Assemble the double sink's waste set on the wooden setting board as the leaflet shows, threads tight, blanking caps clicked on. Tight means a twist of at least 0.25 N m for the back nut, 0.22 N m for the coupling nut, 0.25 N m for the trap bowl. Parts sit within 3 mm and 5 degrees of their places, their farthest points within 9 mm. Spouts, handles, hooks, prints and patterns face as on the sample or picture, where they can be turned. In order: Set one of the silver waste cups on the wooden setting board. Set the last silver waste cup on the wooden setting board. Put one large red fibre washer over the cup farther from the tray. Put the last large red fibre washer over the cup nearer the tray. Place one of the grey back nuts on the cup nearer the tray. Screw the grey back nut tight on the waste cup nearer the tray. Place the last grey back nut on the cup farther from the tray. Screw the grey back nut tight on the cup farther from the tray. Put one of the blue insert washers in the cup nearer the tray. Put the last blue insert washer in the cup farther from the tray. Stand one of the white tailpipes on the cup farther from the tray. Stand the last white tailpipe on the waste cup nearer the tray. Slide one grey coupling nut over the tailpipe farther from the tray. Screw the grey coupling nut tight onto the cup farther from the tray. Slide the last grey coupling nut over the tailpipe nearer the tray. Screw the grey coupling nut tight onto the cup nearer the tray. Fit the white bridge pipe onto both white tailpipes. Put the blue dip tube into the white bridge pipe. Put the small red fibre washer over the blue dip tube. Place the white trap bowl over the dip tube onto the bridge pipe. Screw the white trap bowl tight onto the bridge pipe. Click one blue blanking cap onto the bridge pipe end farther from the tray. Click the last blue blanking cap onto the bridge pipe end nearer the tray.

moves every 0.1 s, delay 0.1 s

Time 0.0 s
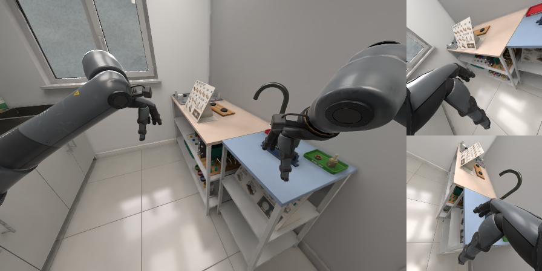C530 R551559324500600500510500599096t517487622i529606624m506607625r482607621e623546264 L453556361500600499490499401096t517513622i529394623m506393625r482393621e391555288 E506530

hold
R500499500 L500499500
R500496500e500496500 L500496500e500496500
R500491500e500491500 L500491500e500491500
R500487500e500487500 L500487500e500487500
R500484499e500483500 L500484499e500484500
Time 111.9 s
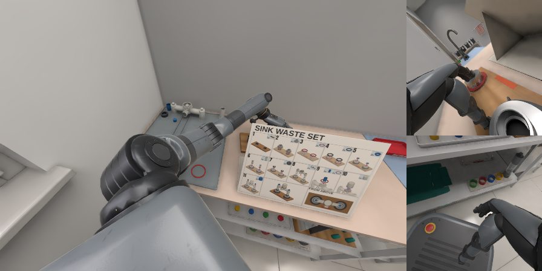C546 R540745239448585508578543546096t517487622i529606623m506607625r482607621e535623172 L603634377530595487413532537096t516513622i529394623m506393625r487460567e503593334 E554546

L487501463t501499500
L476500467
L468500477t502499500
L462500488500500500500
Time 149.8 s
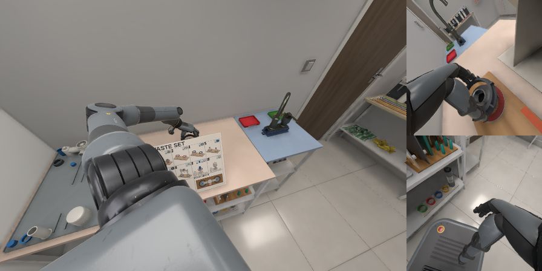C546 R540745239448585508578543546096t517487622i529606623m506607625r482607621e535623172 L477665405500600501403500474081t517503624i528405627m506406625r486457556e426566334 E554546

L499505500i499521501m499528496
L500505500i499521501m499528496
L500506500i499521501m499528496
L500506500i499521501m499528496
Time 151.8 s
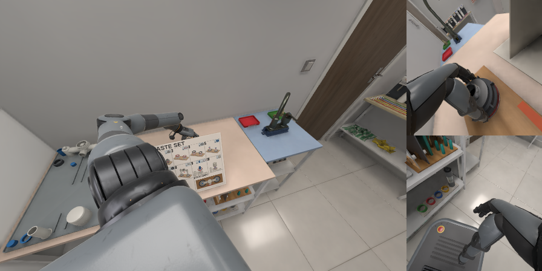C546 R540745239448585508578543546096t517487622i529606623m506607625r482607621e535623172 L477675404500600502403500474081t516504624i528406627m506406625r486457556e429575333 E554546

Li500520501m499528496
Li500521501m499528496
Li500521501m499528496
Lt502465500i500515502m499521498
Lt500488502i500505501m500507500
Lt500501500i500499500m500499500
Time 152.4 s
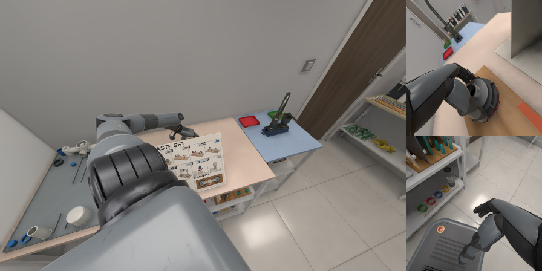C546 R540745239448585508578543546096t517487622i529606623m506607625r482607621e535623172 L477675405500600502403500474083t516505624i528405627m506405625r486457556e429575333 E554546

Lt500501500i500499500m500499500
Lt500501500i500499500m500498500
Lt500501500i500499500m500498500
Lt500504499i500496499m500493500r500501502
Lt501506498i501493498m500490500r500501505
Li501493498r500501505
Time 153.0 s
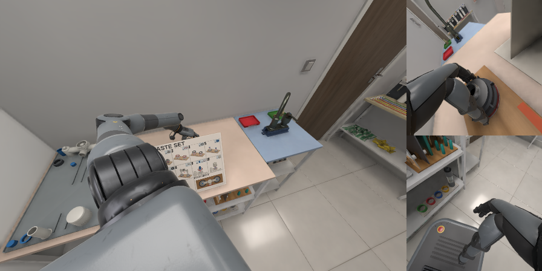C546 R540745239448585508578543546096t517487622i529606623m506607625r482607621e535623172 L477675404500600502403500474092t516509623i528401626m506399625r486457557e429575333 E554546

Lm500496499r500501505
Lr500501505
Lr500501504
Li500499500r500501503
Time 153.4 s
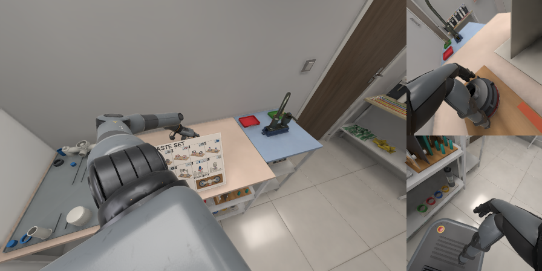C546 R540745239448585508578543546096t517487622i529606623m506607625r482607621e535623172 L477675404500600502403500474096t517513622i529395624m506393625r487459564e429575333 E554546

Lr500501502
hold
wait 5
L500499502500499499500
L500498511501496493500
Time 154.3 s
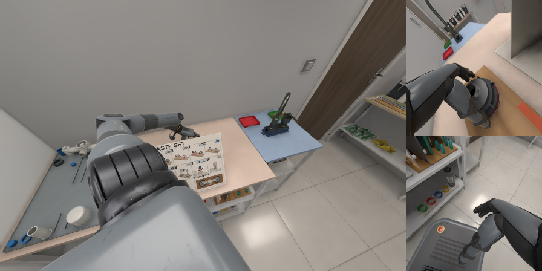C546 R540745239448585508578543546096t517487622i529606623m506607625r482607621e535623172 L477675405500600502403501474096t517513622i529394623m506393625r487460567e429575333 E554546

L500496522502493487500
L501494532504491484500
L506492538506490484500
L515494535506487487500
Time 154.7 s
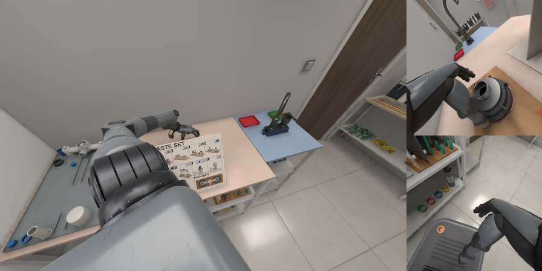C546 R540745239448585508578543546096t517487622i529606623m506607625r482607621e535623172 L479672416519598507409520464096t518513622i529394623m506393625r487460567e436586333 E554546

L525496528504485491500
L533497517503488495500t499499500e508503503
L537498504502493498500
L537499488501502500500
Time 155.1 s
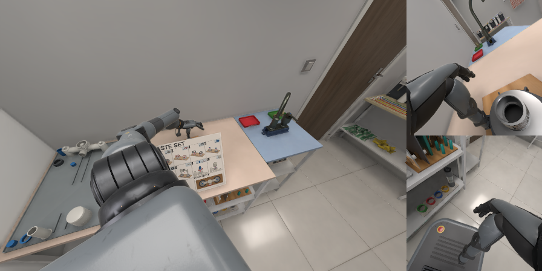C546 R540745239448585508578543546096t517487622i529606623m506607625r482607621e535623172 L490671426528595517420532450096t517514621i529394623m506393625r487460567e441588334 E554546

L535500474500511500500t500498501
L527500462500516500500
L518501455500518500500e485497491
L504500454500517500500t501498500e481495489
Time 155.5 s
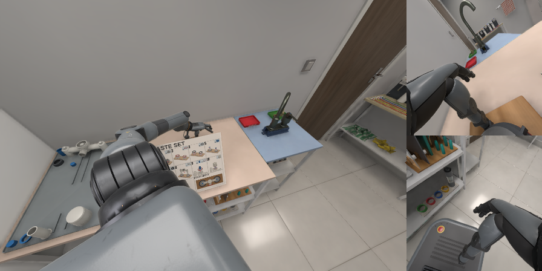C546 R540745239448585508578543546096t517487622i529606623m506607625r482607621e535623172 L503671414530595512413532464096t516513622i529394623m506393625r487460567e436588331 E554546

L493500455500516500500e478495486
L480500462500512500500e477495484
L471501471499508500500e478494484
L464501485499502499500t501501500e482495486
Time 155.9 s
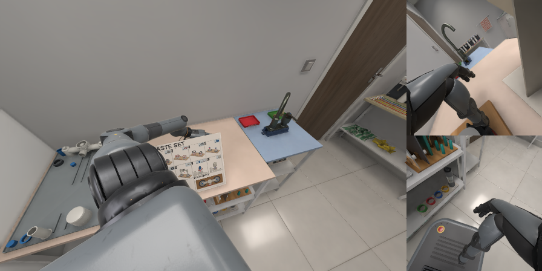C546 R540745239448585508578543546096t517487622i529606623m506607625r482607621e535623172 L499671396531595507407532482096t516510622i529394623m506393625r487460567e426585325 E554546

L461501499500497499500t501500500
L461500514500492500500t501500500
L465500526499487500500t501499500
L473500537499484500500t500499500
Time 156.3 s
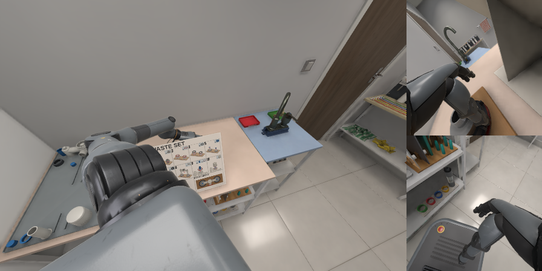C546 R540745239448585508578543546096t517487622i529606623m506607625r482607621e535623172 L483671397532595509409533476096t518510622i529394623m506393625r487460567e423585321 E554546

L482501544500482500500
L494500546500482500500e519503517
L506500545500484501500t498498500e523502520
L518499539501488501500e525503520
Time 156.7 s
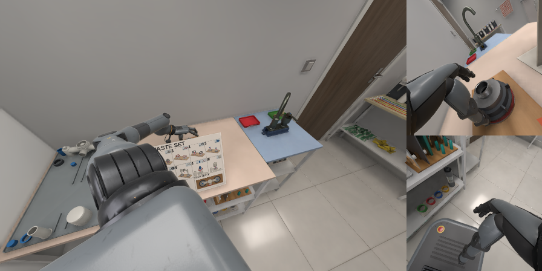C546 R540745239448585508578543546096t517487622i529606623m506607625r482607621e535623172 L476672416529595515418533453096t518510622i529394623m506393625r487460567e431587328 E554546

L528500530501492500500e526503518
L536499516
L540499504500502501500
L540500489500508501500
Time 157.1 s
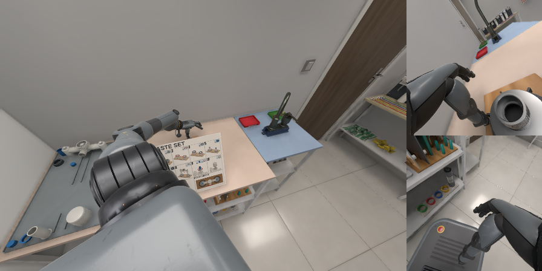C546 R540745239448585508578543546096t517487622i529606623m506607625r482607621e535623172 L489671426527595518422532446096t517509622i529394623m506393625r487460567e440588334 E554546

L537500476501512500500
L529501464501516500500
L519500457500518500500t501502501
L507499454500517500500t500504500e481495490
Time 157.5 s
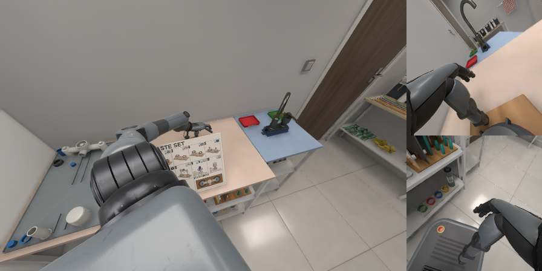C546 R540745239448585508578543546096t517487622i529606623m506607625r482607621e535623172 L503672415529595513413532462096t517508622i529394623m506393625r487460567e437589332 E554546

L495500454500516500500t500504500e477492488
L483500461499513499500t500503499e477493485
L473500469499509499500t501503499
L465500482
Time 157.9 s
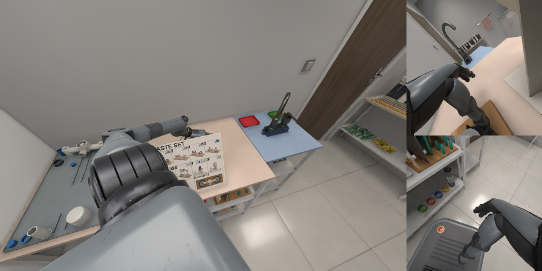C546 R540745239448585508578543546096t517487622i529606623m506607625r482607621e535623172 L500671397532595507407532482096t516512622i529394623m506393625r487460567e427586325 E554546

L461501494500499500500t501502499
L461501510500493500500t501502499
L464501523499488500500e498499498
L471500534499484500500e504500504
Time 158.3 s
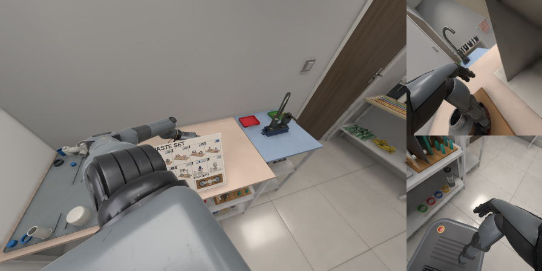C546 R540745239448585508578543546096t517487622i529606623m506607625r482607621e535623172 L484672397532594508408533477096t518513622i529394623m506393625r487460567e423585322 E554546

L479500542500482500500e511503510
L491501545500483500500t499501500
L502500545500484501500t498501500
L515499540500487501500
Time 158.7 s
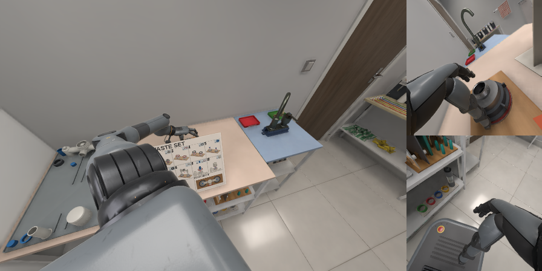C546 R540745239448585508578543546096t517487622i529606623m506607625r482607621e535623172 L476672414529594515417533455096t518514621i529394623m506393625r487460567e431587327 E554546

L525499533501490500500t498500500
L533500520t498499500
L538500507501501501500t499498500
L541499492500507501500t500497500e509498507
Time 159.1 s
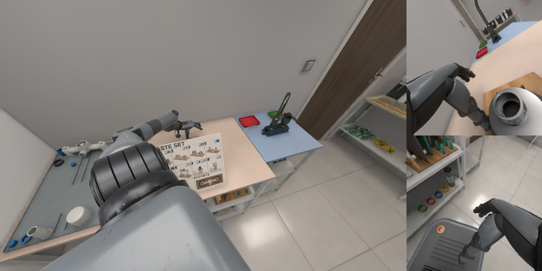C546 R540745239448585508578543546096t517487622i529606623m506607625r482607621e535623172 L487672426527595518423533446096t516516621i529394623m506393625r487460567e440589333 E554546

L539499480500511500500t500496501e502497503
L531500468500515500500t501496501e493498497
L523501458500517500500t501498500e487499492
L510500454500518500500t501501499e482498489
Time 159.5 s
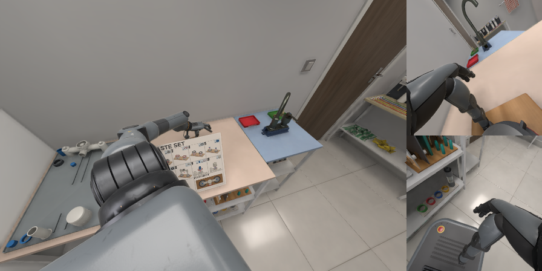C546 R540745239448585508578543546096t517487622i529606623m506607625r482607621e535623172 L502672416529595513414532461096t515512621i529394623m506393625r487460567e438588332 E554546

L499499454500517499500t501504498e479497487
L486500459500514499500t501505498e477495485
L478500466500510500500t501505499
L483500481500505500500t501504499
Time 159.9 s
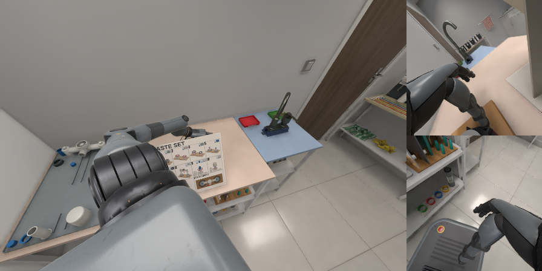C546 R540745239448585508578543546096t517487622i529606623m506607625r482607621e535623172 L501672398532595507407532481096t516515620i529394623m506393625r487460567e428586326 E554546

L494500494499502500500t501503499
hold
hold
Lt500497502
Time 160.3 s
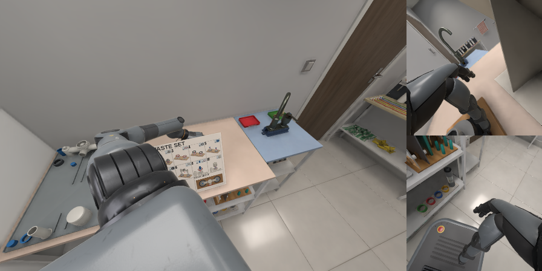C546 R540745239448585508578543546096t517487622i529606623m506607625r482607621e535623172 L498672394532595505407532484096t517518619i529394623m506393625r487460567e427586326 E554546

Lt500495503
L499500499
L498500499
L485500498500499500500
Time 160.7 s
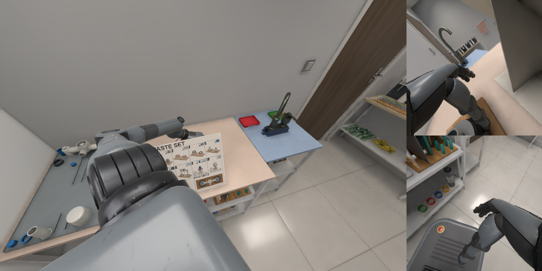C546 R540745239448585508578543546096t517487622i529606623m506607625r482607621e535623172 L498672394532595505407532484096t517513622i529394623m506393625r487460567e427586326 E554546

L469501497500498500500
L461501505500494500500
L461500517500490500500
L468500530500486500500e502501502
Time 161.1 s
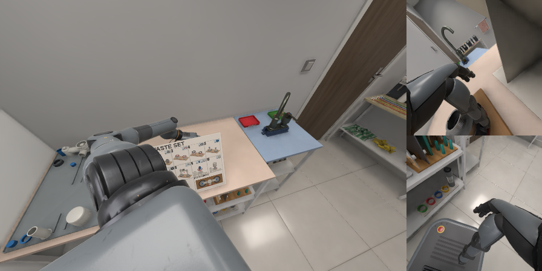C546 R540745239448585509578543546096t517487622i529606623m506607625r482607621e535623172 L485672396531595507408532478096t517512622i529394623m506393625r487460567e423585321 E554546

L476501539500483500500e509502509
L487500546500482500500t499502499e516504514
L498500546500483500500e521505517
L510499542501486500500e524505518
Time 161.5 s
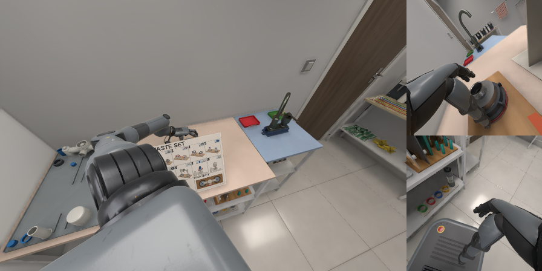C546 R540745239448585508578543546096t517487622i529606623m506607625r482607621e535623172 L476672413529595514416533456096t518513622i529394623m506393625r487460567e430587327 E554546

L521499536501489501500e526504518
L531499524t499499500e524503516
L538499512t499498501e519502512
L541500497500504500500t499497501e512501507
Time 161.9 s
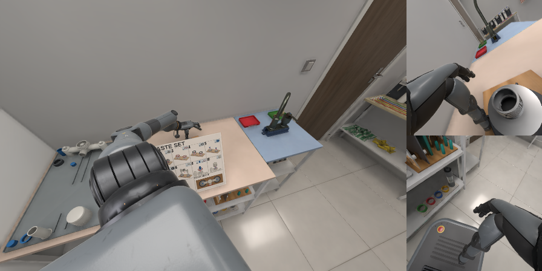C546 R540745239448585508578543546096t517487622i529606623m506607625r482607621e535623172 L486672426526595518422532446096t517516620i529394623m506393625r487460567e440588333 E554546

L539500484500509500500e505501502
L533499472501514500500t500498500e496500497
L526499462501517500500e489499494
L515500455500518500500t502499500e483498490
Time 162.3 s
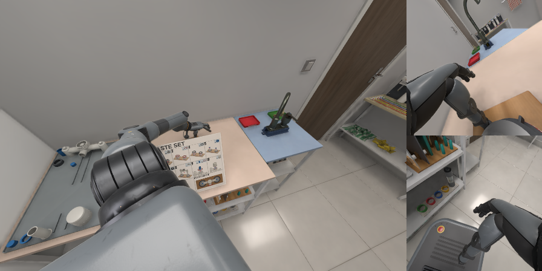C546 R540745239448585508578543546096t517487622i529606623m506607625r482607621e535623172 L502672418529595514415532459096t515512622i529394623m506393625r487460567e439588333 E554546

L503500453500517500500e479497488
L490500456499515499500e477495485
L479500462499512499500t502501500e477495485
L470500474t502502500e478494484
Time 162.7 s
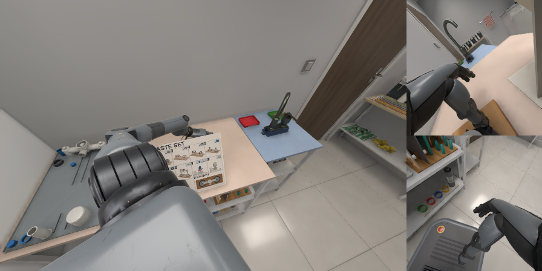C546 R540745239448585508578543546096t517487622i529606623m506607625r482607621e535623172 L501672399532595507407532480096t516511622i529394623m506393625r487460567e429586327 E554546

L464500486t502502500
L461501501499496500500t502503500
L461501515499491500500
L467501528500487500500
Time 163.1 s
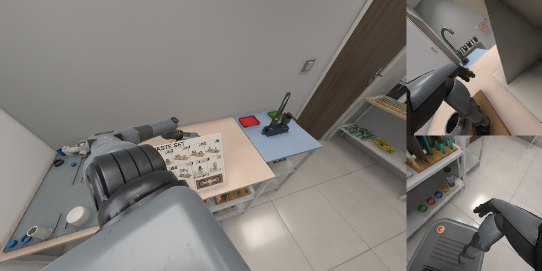C546 R540745239448585508578543546096t517487622i529606623m506607625r482607621e535623172 L486672395532595507408533479096t519512622i529394623m506393625r487460567e423585322 E554546

L475501536500485500500t499502499e508502507
L485500534500489500500t498501499
L493499524500496501500
L499501507499499503500t497501499
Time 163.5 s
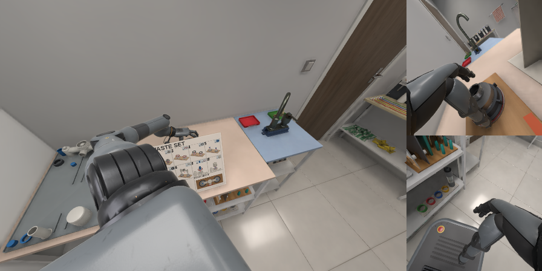C546 R540745239448585508578543546096t517487622i529606623m506607625r482607621e535623172 L477672408530594512413533464096t519513622i529394623m506393625r487460567e428587325 E554546

L501502494498500507500t497500500
L503505486496500511500
L505507487495500513500t500499501
L505508492494500514500
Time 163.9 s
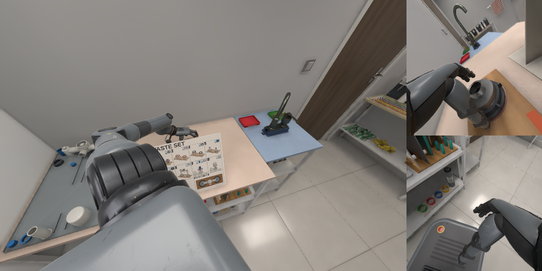C546 R540745239448585508578543546096t517487622i529606623m506607625r482607621e535623172 L477674406519598508410520462096t516513621i529394623m506393625r487460567e426580328 E554546

L504508498494500514500
L502505501496500509500
L500502501499500504500
hold
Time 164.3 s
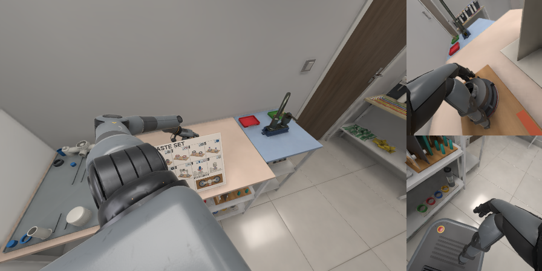C546 R540745239448585508578543546096t517487622i529606623m506607625r482607621e535623172 L477677405503600501408503461096t517513622i529394623m506393625r487460567e428575332 E554546

hold
L501499500t500498500i499506501m500502500
Lt500496501i499509501m500505500
Lm500505500
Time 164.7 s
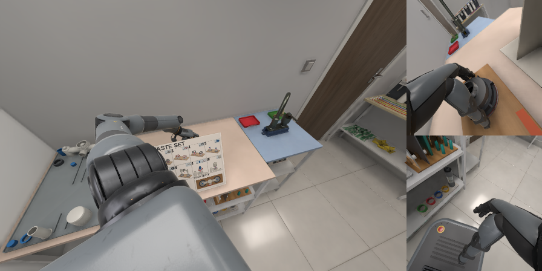C546 R540745239448585508578543546096t517487622i529606623m506607625r482607621e535623172 L477677405502600501408503461096t517511622i529398624m506394624r487460567e429575333 E554546

Lt500493501i499506500m500505500
Lt500492501i499505500m500505500
Li499506500m500505500
L500501500t500499500i500501500m500505500
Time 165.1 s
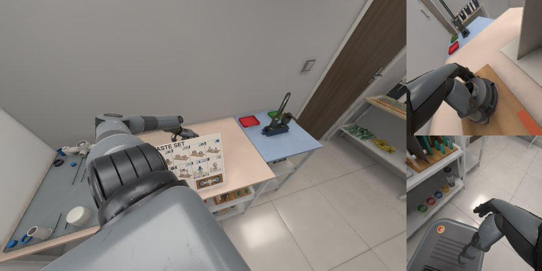C546 R540745239448585508578543546096t517487622i529606623m506607625r482607621e535623172 L477677405502600501408503461086t517506623i528405624m506401624r487460567e429575333 E554546

L500504500m500505500
L500506500m500505500
L500507500t500490502i500505501m500503500
L499507499t501470502i499515501m500512500r500500498
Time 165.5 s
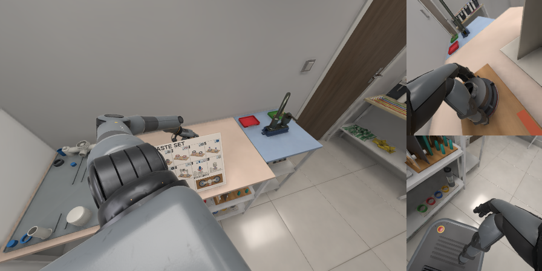C546 R540745240448585509578543546096t517487622i529606623m506607625r482607621e535623173 L478677406502600501408503461086t517508622i528405624m506405624r487460567e429576333 E554546

L499508499t502451498i498523500m500520498r500500497
Lt503444494i498527499m500524497
L499509500500502499500t504445493m500525496r500500497
L499509500500503499500r500500497
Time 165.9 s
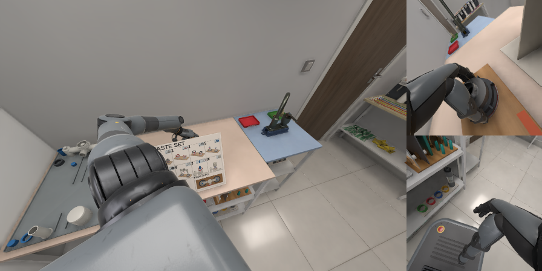C546 R540745240448585509578543546096t517487622i529606623m506607625r482607621e535623173 L478677406502600501408502461081t516505623i528408625m506406624r487460564e430576334 E554546

L499508500500508499500t504445493m500525497
L499508500500514499500r500500497
L500502502500499500500
Lt500446493r500499497
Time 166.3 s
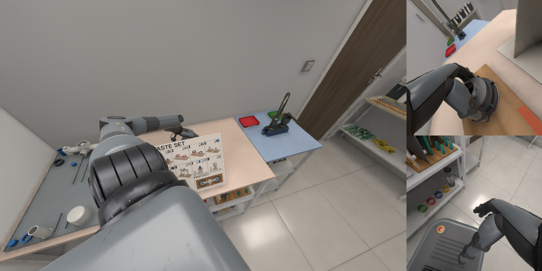C546 R540745240448585509578543546096t517487622i529606623m506607625r482607621e535623173 L478677406501600501405502470081t519504623i528407625m506406624r487460560e430577334 E554546

hold
hold
Lr500499498
L500502503500501500500
L500504503500503500500
